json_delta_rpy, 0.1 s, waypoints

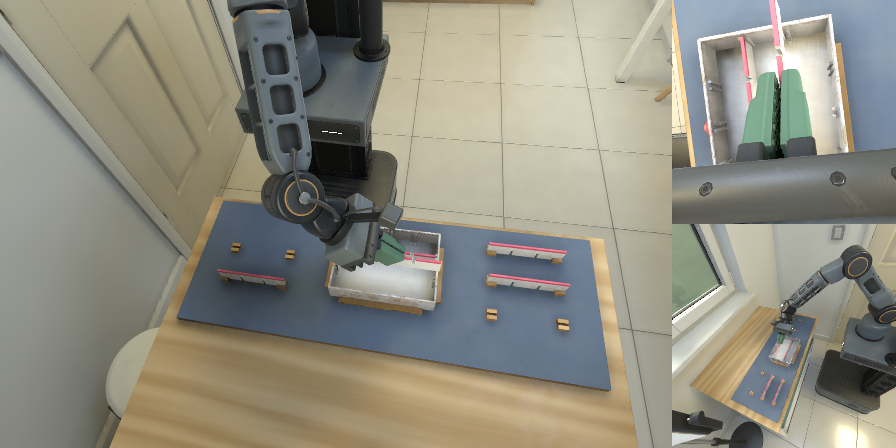R 508 307 110, -3 72 -69, 100 4 0, 2. Base. Camera 809 346 684, -50 -20 -84, -23 97 -9

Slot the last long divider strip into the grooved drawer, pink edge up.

{"arm": {"position": {"x": 0.6, "y": -3.9, "z": -21.5}, "rotation": {"roll": -1.8, "pitch": 0.0, "yaw": 0.0}, "grip": 0.00}, "base": {"forward": 1.0, "left": 0.0, "turn_left": 0.0}}
